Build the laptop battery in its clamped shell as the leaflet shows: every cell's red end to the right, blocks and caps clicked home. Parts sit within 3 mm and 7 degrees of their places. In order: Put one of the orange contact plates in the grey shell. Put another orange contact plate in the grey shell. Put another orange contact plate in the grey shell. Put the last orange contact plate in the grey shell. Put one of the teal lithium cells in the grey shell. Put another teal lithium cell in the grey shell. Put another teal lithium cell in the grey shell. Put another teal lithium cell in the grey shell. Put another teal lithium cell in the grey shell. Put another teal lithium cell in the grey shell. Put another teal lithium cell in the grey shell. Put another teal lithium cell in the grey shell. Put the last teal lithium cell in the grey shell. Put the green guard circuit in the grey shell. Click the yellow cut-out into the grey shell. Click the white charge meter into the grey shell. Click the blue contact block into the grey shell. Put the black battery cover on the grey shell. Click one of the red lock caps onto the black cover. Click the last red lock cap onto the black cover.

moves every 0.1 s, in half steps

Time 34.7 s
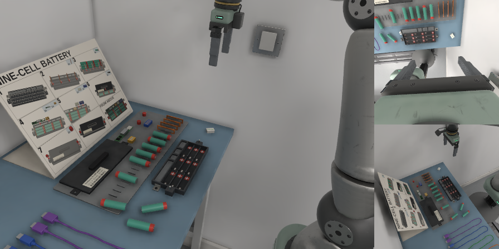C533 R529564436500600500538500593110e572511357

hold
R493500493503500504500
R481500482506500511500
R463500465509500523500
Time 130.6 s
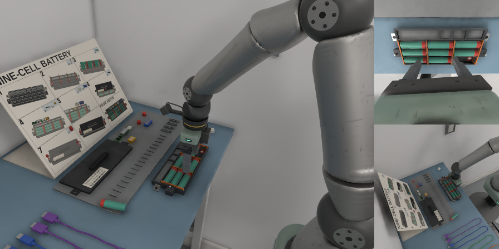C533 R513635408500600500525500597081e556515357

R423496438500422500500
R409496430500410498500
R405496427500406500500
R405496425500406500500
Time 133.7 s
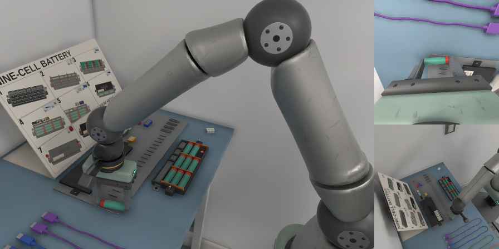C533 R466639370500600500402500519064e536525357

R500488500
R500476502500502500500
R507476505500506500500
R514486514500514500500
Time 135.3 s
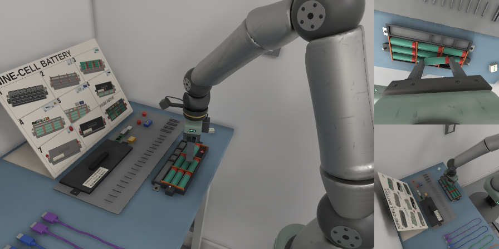C533 R516633420500600499517501599064e555516362

R556498555502548498500
R535500535502532500500
R517502518500516500500
R507506507
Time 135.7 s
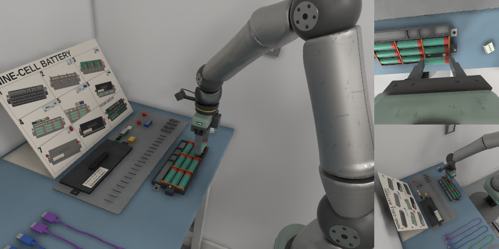C533 R523633427500600499537500593064e556517365

R502506502500500500500
R500502500
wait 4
R498502500
R498506500
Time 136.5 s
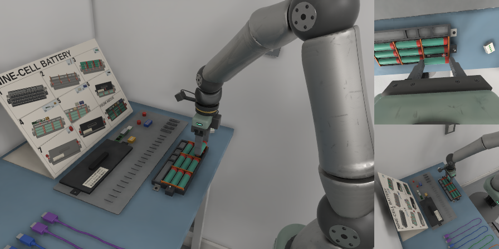C533 R523634427500600500537500593064e555517366

R500510500
R500510500
R500510500
R500510500
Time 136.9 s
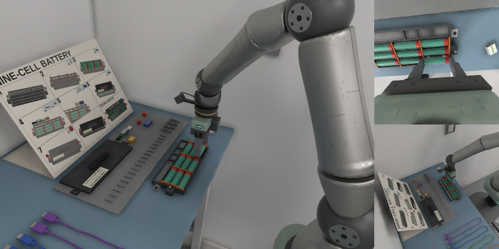C533 R523636427500600500537500593064e554518367

R500510500
R500508498
R500504498
hold
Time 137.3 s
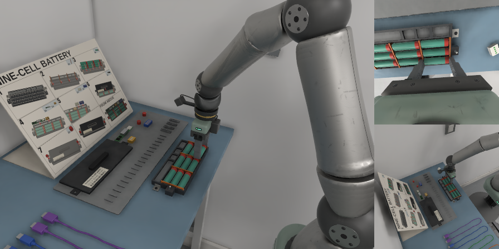C533 R523638427500600500537500593064e554519367

hold
R500500500500500500510
R500500500500500500506
hold
hold
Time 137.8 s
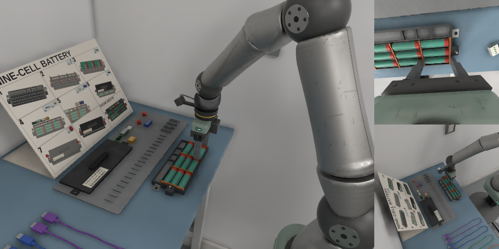C533 R523638427500600500537500593070e554519367

hold
hold
R500490500
R498482500
R489484506
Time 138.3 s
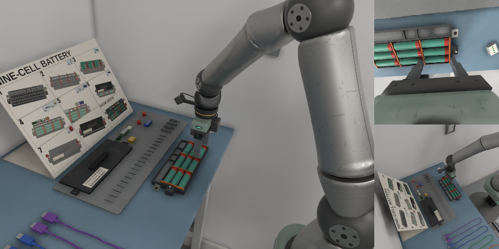C533 R523636427500600500537500593070e555518367

R471492512500500500478
R445498522
R421500529
R404500538
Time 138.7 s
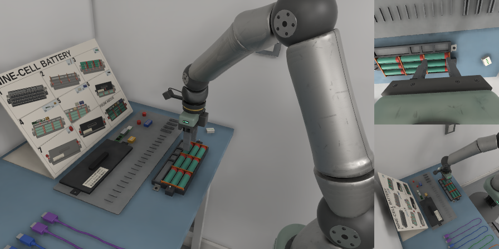C533 R511635431500600499537500593048e548522370

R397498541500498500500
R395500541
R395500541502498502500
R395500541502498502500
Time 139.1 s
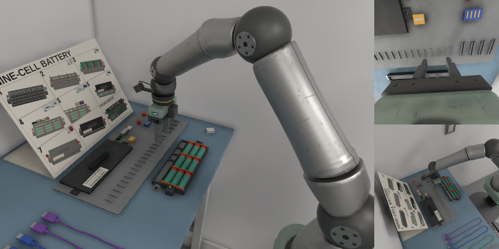C533 R488634440500600500536500593048e535533377

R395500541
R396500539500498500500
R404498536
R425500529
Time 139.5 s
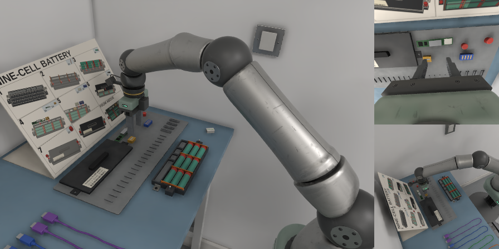C533 R465634448501600499535500594048e523549384

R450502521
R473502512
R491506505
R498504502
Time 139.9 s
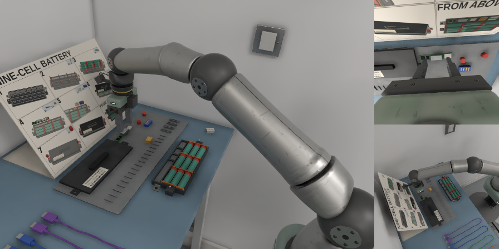C533 R458635451501600500535500594048e520557388

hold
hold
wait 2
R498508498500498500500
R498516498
